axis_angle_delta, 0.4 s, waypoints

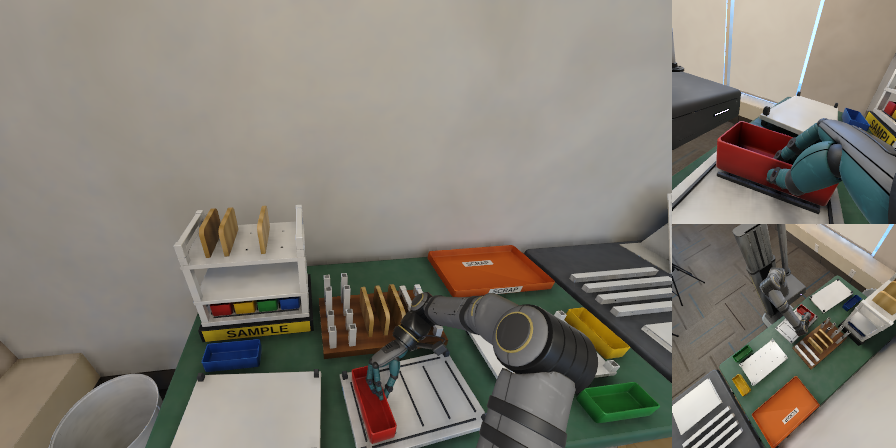R 348 3 791, -56 15 -81, 2 99 17, 0, tips 14 33 104, 19 44 106, 4 45 105. Base. Camera 29 147 1439, 85 -10 -52, -12 -99 0

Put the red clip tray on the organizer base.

position: 0.0 0.0 -0.4; rotation: -0.61 -0.29 -0.73 0.1; gripper: 0.1; thumb: 0.0 -0.1 0.0; index: 0.0 0.1 0.0; middle: 0.0 0.1 0.0
base: 0.0 0.0 0.0
